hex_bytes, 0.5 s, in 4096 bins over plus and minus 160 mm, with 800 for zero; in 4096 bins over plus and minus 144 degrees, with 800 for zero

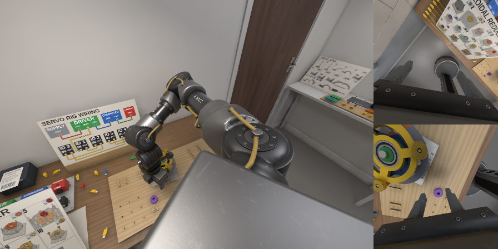R -132 642 322, 0 100 0, 82 0 -57, 48. L -587 311 -159, 0 100 0, 50 0 87, 110. Base. Head -60 42. Camera 755, 0 67 74, 100 0 0

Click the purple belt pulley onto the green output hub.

63480DA1E80280178C8E5800800800800800800000800800800800800
